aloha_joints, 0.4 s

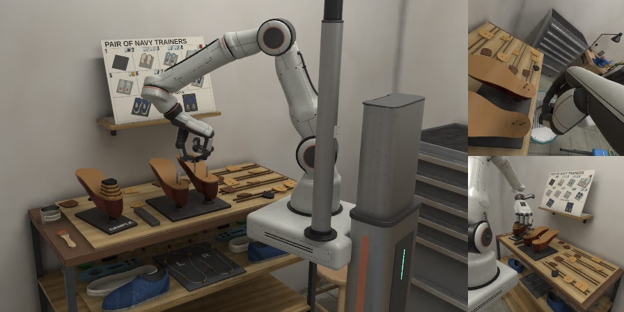R joints -27 16 104 -55 111 115, 470 111 197, 2 1 -100, -48 -87 -2, 0, tips 24 55 155, 27 75 157, 9 64 89, -14 61 79, -31 59 73. Torso joints 530. Base. Camera -719 1252 717, 64 -72 -29, -75 -67 0
[-0.478, 0.271, 1.819, -0.966, 1.939, 2.014, 0.00, 0.024, 0.055, 0.155, 0.027, 0.075, 0.157, 0.009, 0.064, 0.089, -0.014, 0.061, 0.079, -0.031, 0.059, 0.073, 0.530, 0.000, 0.000, 0.000]

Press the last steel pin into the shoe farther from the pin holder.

[-0.330, 0.249, 1.898, -0.990, 1.821, 1.979, 0.00, 0.026, 0.066, 0.150, 0.028, 0.065, 0.152, 0.009, 0.064, 0.089, -0.014, 0.061, 0.079, -0.030, 0.059, 0.073, 0.530, 0.000, 0.000, 0.000]
